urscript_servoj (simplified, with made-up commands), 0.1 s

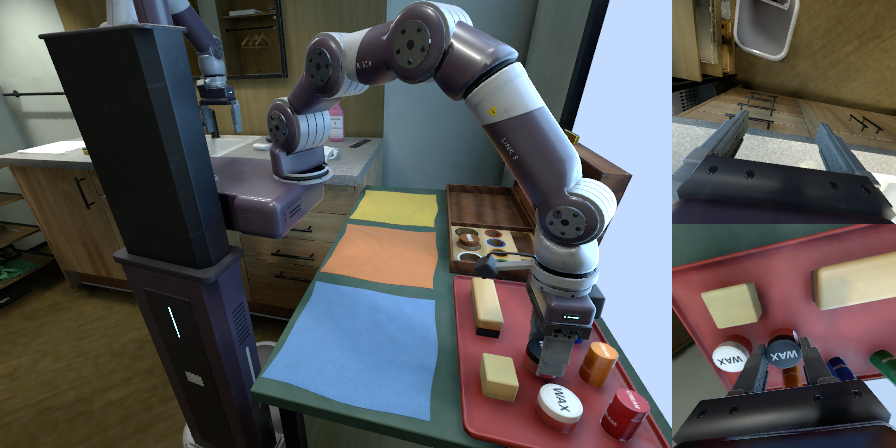R joints 113 49 21 68 5 37 -32, -127 -660 44, 1 -9 -100, 100 9 0, 45. L joints 6 -10 16 126 0 49 0, 306 213 256, -1 1 -100, -10 100 1, 94. Torso joints 700. Base. Camera -540 -509 431, 82 34 -45, 36 -93 -4
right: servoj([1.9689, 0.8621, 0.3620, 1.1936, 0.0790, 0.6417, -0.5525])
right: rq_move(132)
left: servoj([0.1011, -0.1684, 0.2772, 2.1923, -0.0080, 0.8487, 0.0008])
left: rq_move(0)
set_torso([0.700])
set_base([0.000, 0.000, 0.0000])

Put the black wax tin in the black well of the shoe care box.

right: servoj([1.9635, 0.8062, 0.3553, 1.2254, 0.0749, 0.6745, -0.5424])
right: rq_move(145)
left: servoj([0.1024, -0.1677, 0.2774, 2.1919, -0.0077, 0.8484, -0.0008])
